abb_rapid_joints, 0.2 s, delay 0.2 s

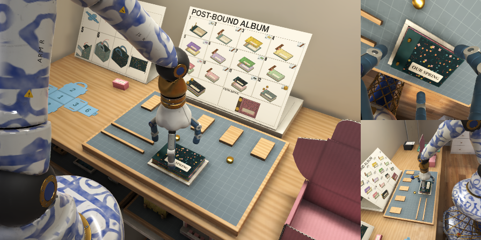R joints -26 27 -35 123 26 37 64, 436 -27 85, 1 0 -100, -2 -100 0, 113, tips 0 -65 147, 56 32 146, -56 33 146. Torso joints 530. Base. Camera -47 -367 658, 65 43 -63, 55 -83 0
MoveAbsJ [-25.9,27.3,-35.1,123.1,26.3,36.6,63.7], vmax, fine, tool0;
g_MoveTo 113.2;
Set_thumb [0.0,-64.7,146.8];
Set_index [55.5,32.2,146.4];
Set_middle [-56.1,32.6,146.4];
Set_torso [529.6];
Set_base [0.0,0.0,0.0];

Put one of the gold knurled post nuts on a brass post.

MoveAbsJ [-26.1,27.1,-35.4,122.9,25.9,37.1,64.1], vmax, fine, tool0;
g_MoveTo 113.8;
Set_thumb [0.0,-65.1,146.7];
Set_index [55.9,32.3,146.3];
Set_middle [-56.4,32.8,146.3];
